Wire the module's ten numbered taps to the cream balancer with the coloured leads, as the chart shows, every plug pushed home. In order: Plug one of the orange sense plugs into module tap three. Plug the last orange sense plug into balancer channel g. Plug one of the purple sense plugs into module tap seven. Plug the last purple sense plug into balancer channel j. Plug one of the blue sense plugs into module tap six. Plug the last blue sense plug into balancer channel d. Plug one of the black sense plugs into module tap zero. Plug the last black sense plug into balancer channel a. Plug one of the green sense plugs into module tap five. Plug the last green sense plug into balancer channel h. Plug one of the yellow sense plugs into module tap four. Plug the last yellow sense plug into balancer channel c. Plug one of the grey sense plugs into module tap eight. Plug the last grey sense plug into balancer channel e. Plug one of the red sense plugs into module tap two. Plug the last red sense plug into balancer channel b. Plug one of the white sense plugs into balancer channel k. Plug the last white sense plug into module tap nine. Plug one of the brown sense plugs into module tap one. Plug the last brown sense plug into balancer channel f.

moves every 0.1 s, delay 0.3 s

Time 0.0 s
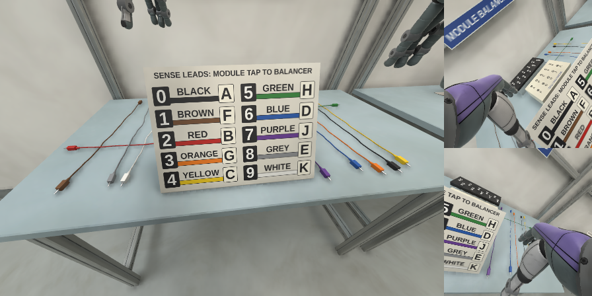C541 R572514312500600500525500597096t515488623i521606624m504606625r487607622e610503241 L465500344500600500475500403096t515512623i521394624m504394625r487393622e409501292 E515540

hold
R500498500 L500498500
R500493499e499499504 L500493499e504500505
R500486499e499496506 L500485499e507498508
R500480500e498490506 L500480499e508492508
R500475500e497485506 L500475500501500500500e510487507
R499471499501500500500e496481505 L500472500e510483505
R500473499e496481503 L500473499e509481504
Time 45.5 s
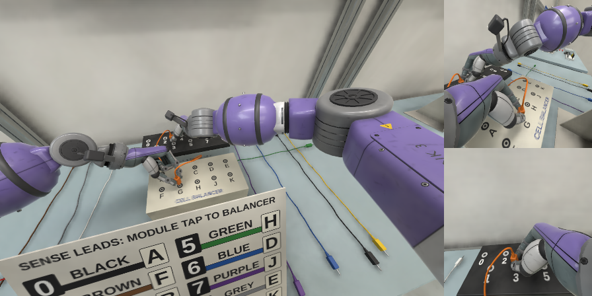C546 R454595356436577500500499600001t515536624i516558625m507545563r490543556e552540304 L466592310556577468450500413001t515465624i516443625m507455563r490457556e379552248 E500546

hold
L500501500
L500502500
hold
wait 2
L500501500t504478491i504520492
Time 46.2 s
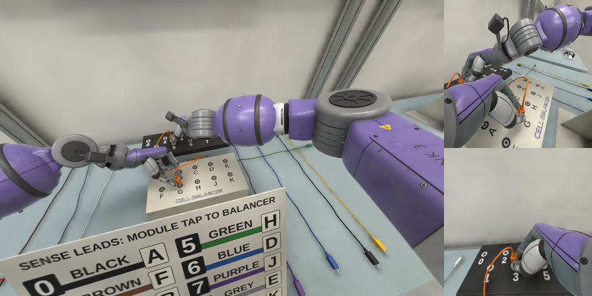C546 R454595356436577500500499600001t515536624i516558625m507545563r490543556e552540304 L466593311556577468450500413001t515465624i516443625m507455563r490457556e379552248 E500546

Lt504473488i505525488
L500503500t504473488i503527487
L500504500i500528486
L500505500i504527487
L499504499
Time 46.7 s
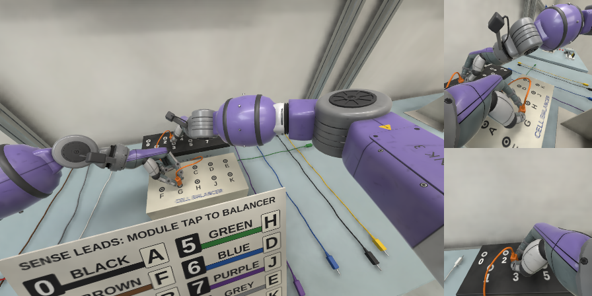C546 R454595356436577500500499600001t515536624i516558625m507545563r490543556e552540304 L466593311556577468450500413000t516463624i519442626m507455563r490457556e379552248 E500546

hold
hold
L500502499
hold
R500501500t502516494i503484494
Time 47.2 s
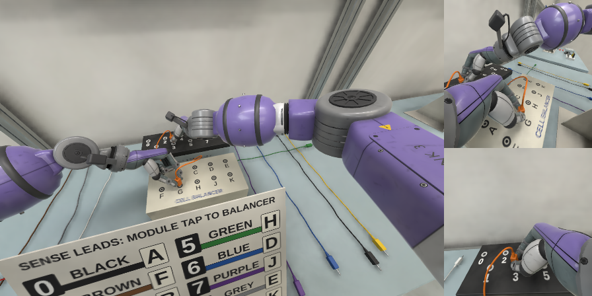C546 R454595356436577500500500600001t515536624i516558625m507545563r490543556e552540304 L466594311556577468450501413000t516464624i516442625m507456563r490457556e379552248 E500546

R500503500t504525490i505476489m500500501e499498500
R500505500t504526489i505474488
R499506499 L499503499
R499508498t503526489 L499505498
L500505498
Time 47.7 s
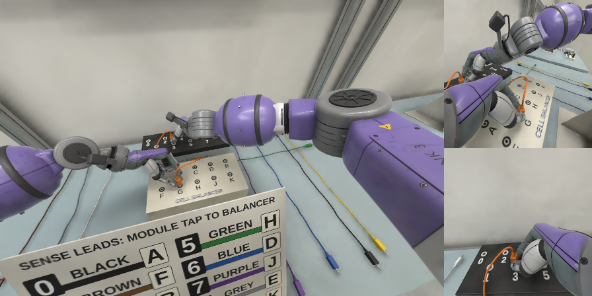C546 R454596356436577501500499600000t516536624i516558625m507545563r490543556e552539304 L466594311556577469450501413000t516464624i516442625m507456563r490457556e379553248 E500546

R498505500 L502504499
R499504501 L501504500
R500505502 L500504501
R501505501 L498504501
R501506499 L498505500
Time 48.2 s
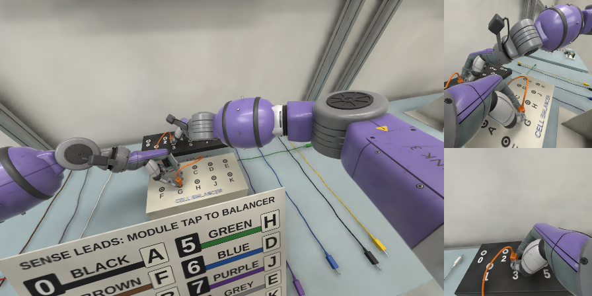C546 R454597356436577501500499600000t516537624i516558625m507545563r490543556e552540304 L467595311556577469450501413000t516464624i516443625m507456563r490457556e379553248 E500546

R500508499 L498507498
R499510499 L499509498
R499513499t501525489m500500499 L499511498t501474488
R499515499 L499512498
L499512498
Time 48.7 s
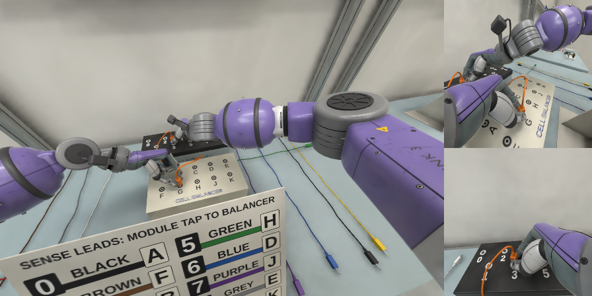C546 R454598357435576501500499600000t517536624i516558625m507545563r490543556e552541304 L466595311556577469450501413000t518464624i516442625m507456563r490457556e379553248 E500546

L500508499
Lt499474489
hold
L500507499
R499505500 L500503499
R500500500t500520492i503480491 L500500500t499480492i504521491
R500499500t500507498i501493498 L500500500t499493498i501508498
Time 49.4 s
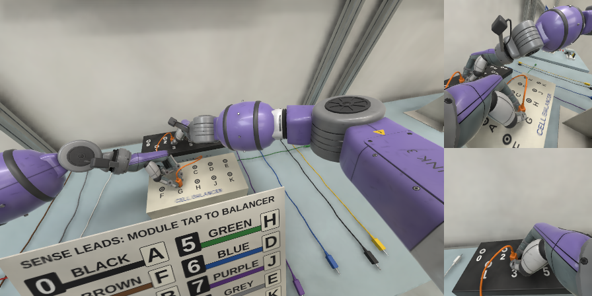C546 R454599357435576501500498600000t518537624i516558625m507545562r490543556e552542304 L466597311556577469451501413000t518464624i516443625m507456563r490457556e379554248 E500546

Rt501500500i500501500 L500500500t501500500i500499500
Rt501499500i500501500 Lt501501500i500499500
Rt501499500i500501500 Lt501501500i500499500
Rt500498500i500501500 Lt500502499i500498499
Rt500496500i500504500 Lt499505499i499495499m500500502r500501501
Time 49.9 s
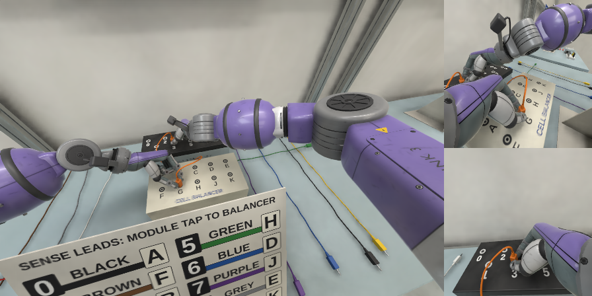C546 R454598356436577501500499600003t517534624i516560625m507545562r490543556e552541304 L466596311556577468450500413004t518466624i516440626m507455563r490457556e380553248 E500546

Rt500496499 Lt498505500i499495500m500502504r500501505
Rt500497500i500502500m500500502r500499502 Lm500501507r500501505
Rt499498500i500501500m500499505r500499505 Lt498501501m500500504r500501505
R500500500t498497501i499502500m500497506r500499505 L499499500t498501501i500499500m500500503r500501505
R502495500m499500505r500499505 L498495501t499501500m499500502r500501504
R505488500m499501504r500499505 L496488502r500501503
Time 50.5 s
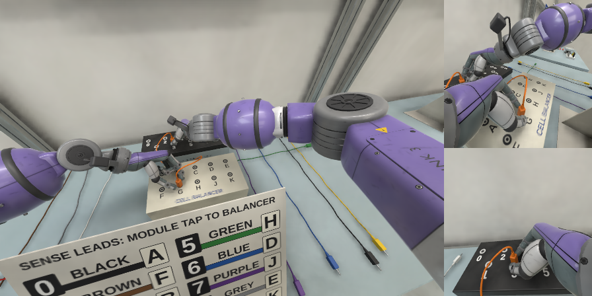C546 R454598356436577500500499600009t517530624i516564625m507545563r490543556e552541304 L466596311556577468450500413011t517471624i515435626m507457567r490458560e380553248 E500546

R509479501m500501504r500498504 L493479504m500500502
R511470500m500500502 L490470506m500500502
R512461500m500500502 L490461506m500500502
R511454499t500499500i500501500m500500502e514464498 L490455506t500502500i500498500m500500502
R511451496499501499500 L490451505500497500500
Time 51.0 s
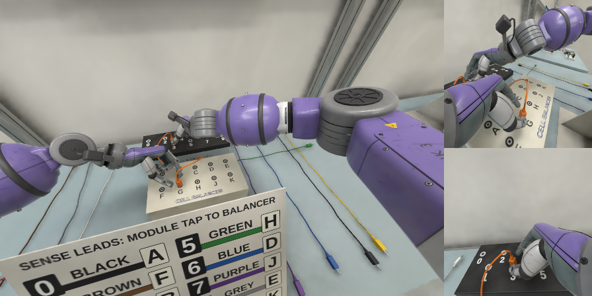C546 R456594356436577501500499600013t515527625i515566626m506544571r490541565e554538304 L464591312556577468450500413012t515473624i515434626m506457571r490460566e379551248 E500546

R511449491498504497500m500500502 L489451506500494500500m500499502
R511452484498507495500 L489455506499489500500
R512454478497510493500 L487458508499484500500
R513456475497512492500 L486459509500481500500
R513455474497513492500e498458488 L486459509500480500500
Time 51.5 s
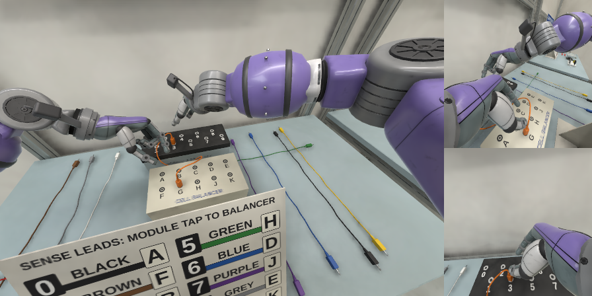C546 R463568354438578502504501600014t515526625i515568626m506544574r490540566e562517302 L459566315557577472456500410016t515474624i515432626m506457574r490460566e377542247 E500546

R513456474497513492500e495458485 L486460508500481500500e498490495
R512457475497512492500 L487461508500482499500e498489497
R509468480497510493500 L490470507500485500500e498491499
R506478486498507495500 L493478505500490500500e500494502
R503488493 L497489503500495500500
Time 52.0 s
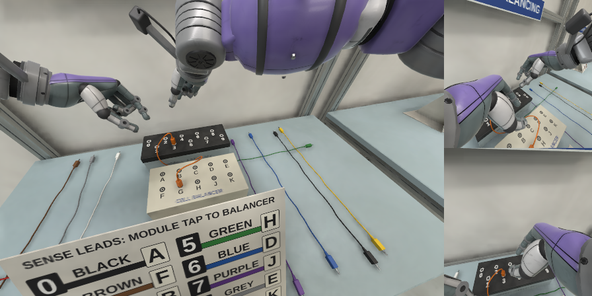C546 R469548343448585510523503597014t515526625i515568626m506544574r490540566e562501297 L452547320563577490484500401016t515475624i515431626m506456574r490460566e375536244 E500546

L499498501500498500500
R500500501
L500500500
hold
B496497498
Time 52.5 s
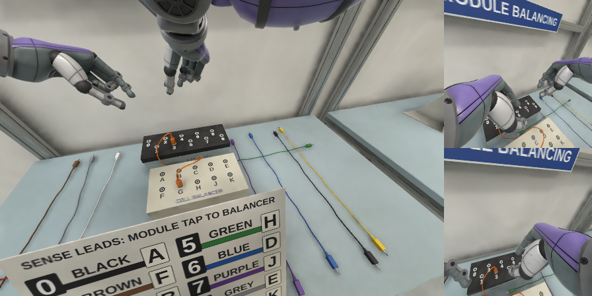C546 R473537337456589513534503594014t515526625i515568626m506544574r490540566e560492293 L449537322564576500501500400016t515475624i515431626m506456574r490460566e375533244 E500546

B489492494
B481487489
B473481485
B466476482
B460472478
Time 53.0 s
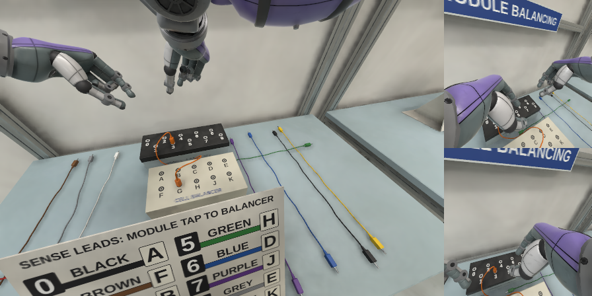C546 R473537337456589513534504594014t515526625i515568626m506544574r490540566e561492292 L449537322565576500500500400016t515475624i515431626m506456574r490460566e376533243 E500546

B456469476
B452466474
B449465472
B447463471
B447463471
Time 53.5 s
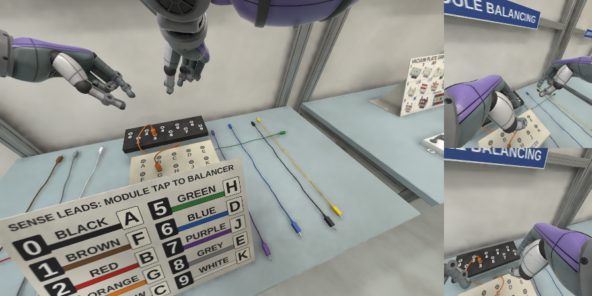C546 R473537337456589513534503594014t515526625i515568626m506544574r490540566e563492290 L449537322564576500500500400016t515475624i515431626m506456574r490460566e377533243 E500546

B448464472
B450466473
B454468475
B460472478
B466476481
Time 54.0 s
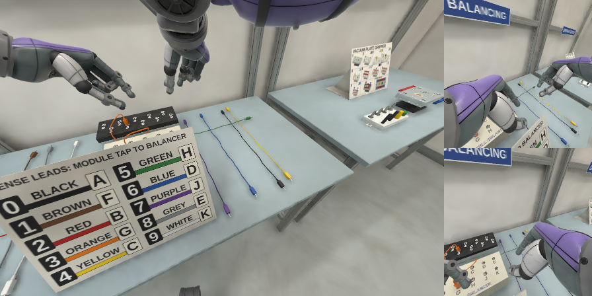C546 R473537337455589513534503594014t515526625i515568626m506544574r490540566e560492293 L449537322564577500500500400016t515475624i515431626m506456574r490460566e375533244 E500546

B473481485
B480486489
B488491493
hold
hold
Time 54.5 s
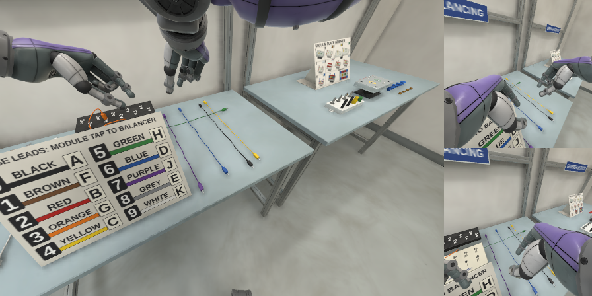C546 R473537337455589513534503594014t515526625i515568626m506544574r490540566e560492294 L449537322564577500501500400016t515475624i515431626m506456574r490460566e375533245 E500546

hold
hold
hold
hold
hold
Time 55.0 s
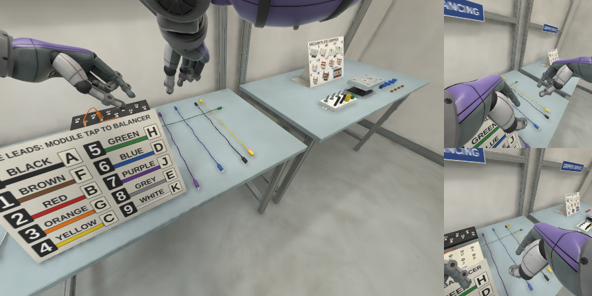C546 R473537337456589513534503594014t515526625i515568626m506544574r490540566e560492293 L449537322564577500501500400016t515475624i515431626m506456574r490460566e375533244 E500546

hold
R501508497500501499500 L499500501500498500500
R504519493499503498500 L497499501500496500500
R507533489498506497500 L495499502500493500500
R509544485498508496500 L494498504500491500500
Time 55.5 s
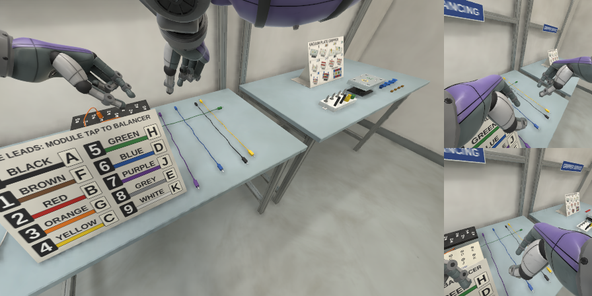C546 R473537337456589513534503594014t515526625i515568626m506544574r490540566e560492293 L449537322564576500501500400016t515475624i515431626m506456574r490460566e375533244 E500546

R509550483498509495500 L493498505500490500500
R510552482498509494500 L493498505500489500500
R510550483498508494500e484513508 L493499504500489500500
R510550483498508494500 L493499504500489500500
R509550483498509495500 L492498504500490500500
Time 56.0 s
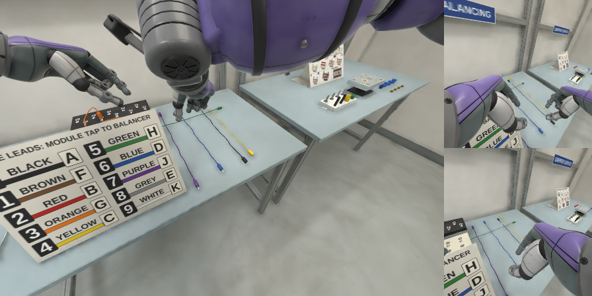C546 R477557330463592515545503589014t515526625i515568626m506544574r490540566e556498297 L446536324564576510515500401016t515475624i515431626m506456574r490460566e375532243 E500546

R509551482498509495500 L492498505500489500500
R509550484498508495500 L493498505500489501500
R509551485498508495500 L494499505500490501500
R506552489498506496500 L493499504500490500500
R503550494499503498500e490542507 L493499504500490500500
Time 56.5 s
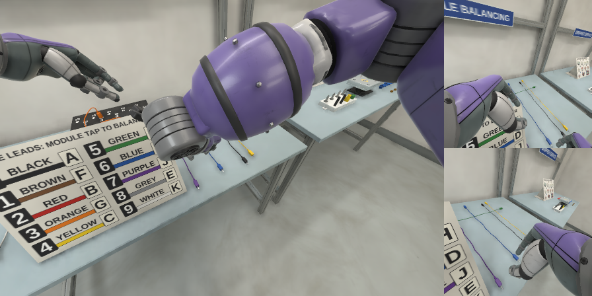C546 R482581322473595517557502582014t515526625i515568626m506544574r490540566e548506301 L443536327561576521532500405016t515475624i515431626m506456574r490460566e375532243 E500546

R501540498e497539505 L495498503500492500500
R501530499e501532503 L497499503500494500500
R501514500e502517501
hold
hold
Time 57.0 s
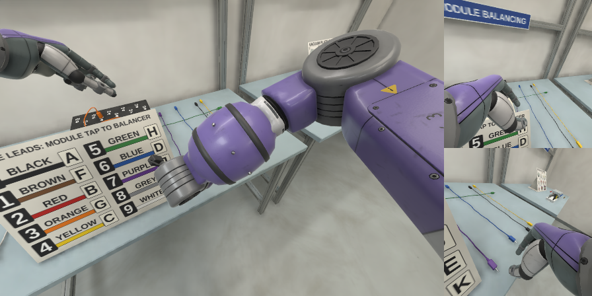C546 R485606317480597516564500577014t515526625i515568626m506544574r490540566e541524304 L439535329557577531548500412016t515475624i515431626m506456574r490460566e375532245 E500546

hold
R495505505
R489512510500501500500
R481520515e488529498
R477524519500501500500e490543496
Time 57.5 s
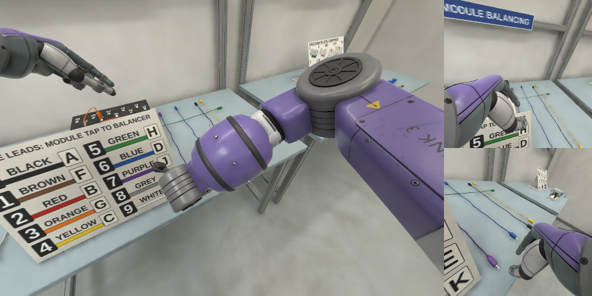C546 R485610317480597516564500577014t515526625i515568626m506544574r490540566e542528304 L439534330556576532550500414016t515475624i515431626m506456574r490460566e376532245 E500546

R481525516500501500500e493544494
R489520510e496534494
R495514504e500523495
R499508501e502514497
R500504500e502507498
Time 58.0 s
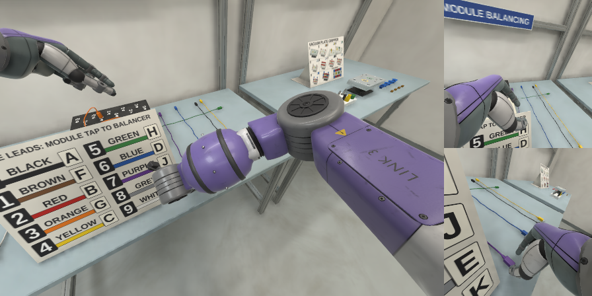C546 R477620324481597516565500576014t515526625i515568626m506544574r490540566e537543303 L439535330556577532550500414016t515475624i515431626m506456574r490460566e376532245 E500546

hold
hold
Rt500504500i500496500
Rt499506500i500494500
hold
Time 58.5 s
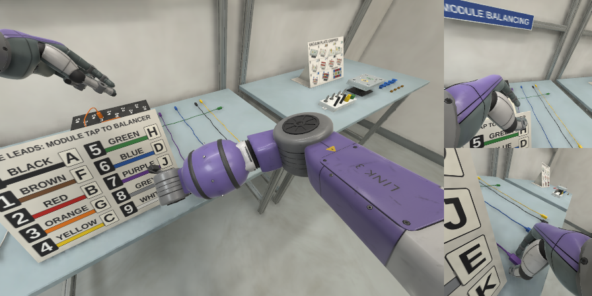C546 R475624326480597517565500576014t515526625i515568626m506544574r490540566e537550302 L439535330556577532550500414016t515475624i515431626m506456574r490460566e375532245 E500546

Rt500507500i501494500
Rt500506500i501494500
Rt500507500i501494500
Rt499505499i500497499
Rt500510497i501492497m500500498r500500499
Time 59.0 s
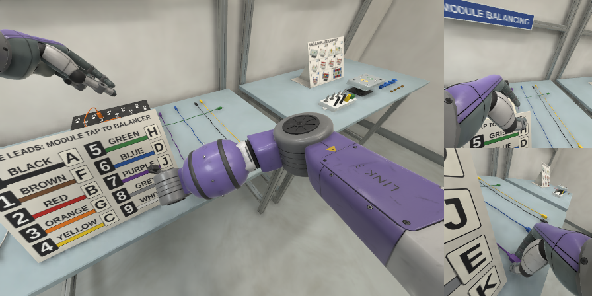C546 R475624325480597517565500576005t515532625i516560626m506544574r490540566e537550302 L439535330556577532550500414016t515475624i515431626m506456574r490460566e375532245 E500546

Rt501515495i502487495m500500497r500500497
Rt501516494i502485494m500500497
Rt502517494i503484494m500500497r500500497
Rm500500497r500500497
Rm500500497
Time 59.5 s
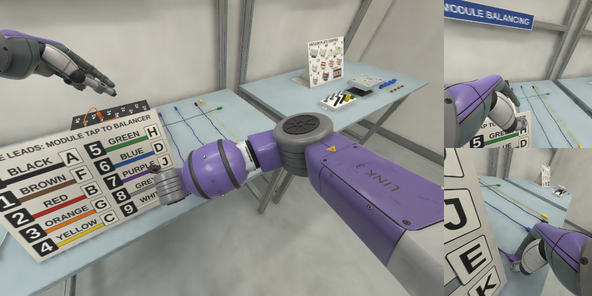C546 R475624325480597517565500576001t515535625i516558626m506544572r490540564e537550301 L439535330556577532550500414016t515475624i515431626m506456574r490460566e375532245 E500546

Ri502485495m500500497r500500497
hold
R500500500m500500497r500501497
R500494500e502502500 L500501502
R500487500t501514496i502487495m500500497e504499501 L501502504500501500500
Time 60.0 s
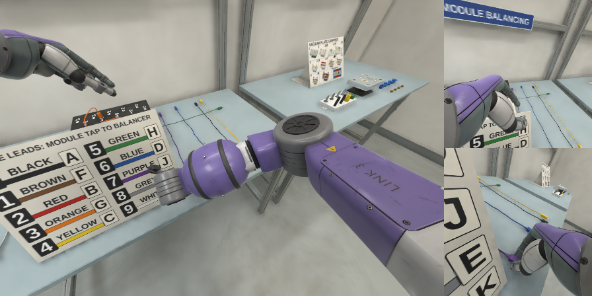C546 R475624325480597517565500576001t515535625i516558626m507544568r490540559e537550301 L439535330556576532550500414016t515475624i515431626m506456574r490460566e375532245 E500546

R501476501501500500500t502509497i502491497m500500497r500501499 L502503506500503500500
R501465503502498500500t502508498i501492498m500501499r500502500 L502504507500504500500
R503457508505494501500 L502505508500504500500
R505453513509491502500t502508498m500500501 L503505509500504500500
R506451516512489502500r500500501 L503505510500504500500
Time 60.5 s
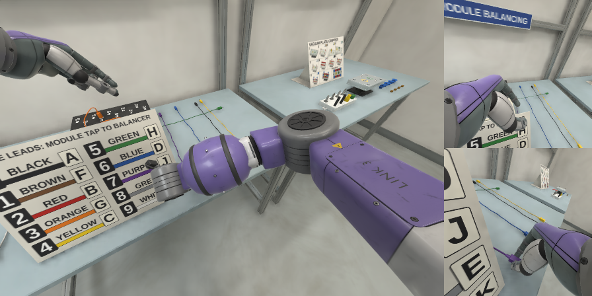C546 R476617326480596518565500576002t515535625i516558626m507544563r490542557e539549302 L439535332557576531548500412016t515475624i515431626m506456574r490460566e376533246 E500546

R507450517512487502500 L503505509500504500500
R507450518513486502500 L502505509500504500500
R507450518513487503500t502509498i502491497m500500501 L503504509500504500500
R507450518513487503500t501508498i501492497 L503505509500505500500
R508450518513487503500 L503505509500504500500
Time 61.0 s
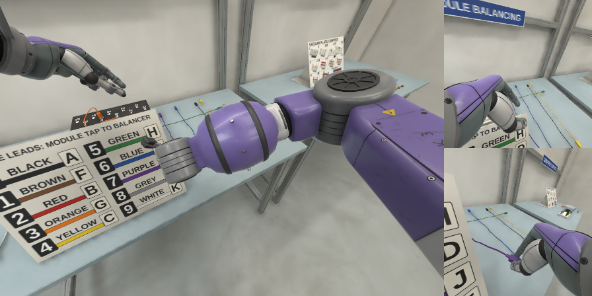C546 R478589334472591531548485586002t515534625i516558626m507545564r490543558e551529304 L441538336559577526541500409016t515475624i515431626m506456574r490460566e377535250 E500546

R508450518513487502500 L503505509500504500500
R508450518513487502500t502509497i501491497 L503504508500504500500
R507450519513486503500i501492498 L502505508500504500500
R507450519513486503500i501491497 L503505509500504500500
R508451519513487503500 L503505509500504500500
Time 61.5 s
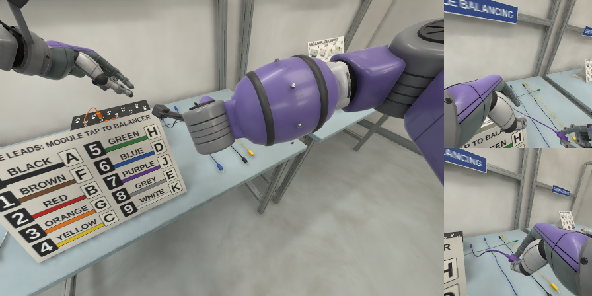C546 R481565343460582542530468590002t515534625i516558626m507545565r490543558e564518302 L442541340561577521534500406016t515475624i515431626m506456574r490460566e378537253 E500546

R508451519513487503500t502510497i502489496m500500499r500500499 L503504509501504500500
R508449519514487503500t502512497i502488496 L502505509501504500500
R508451518513487503500t503513496i502487496m500500498 L502505509500504500500
R507454517511488503500t503515495i502486495r500500499 L503505509500505500500
R506457514509490502500t503516495i503485494 L503504509500505500500
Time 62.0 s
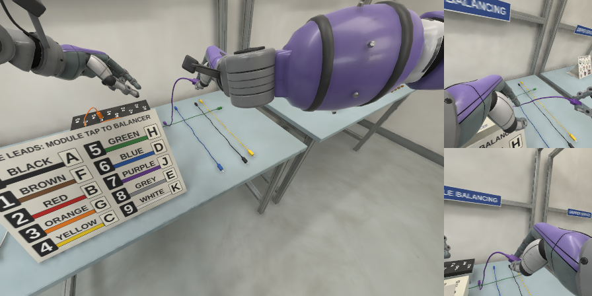C546 R484539353446569548511449585002t515534625i516558626m507545565r490543557e580510295 L444543345562576517527500404016t515475624i515431626m506456574r490460566e380539257 E500546

R503464508506494502500 L503504509500504500500
R501469503t502514496i502487495 L503504509500504500500
R500473501t502509497i500491497 L502505509500504500500
R500475500t502508498i500493498 L502505509500504500500
R500475500m500500501r500500501 L503505509500504500500
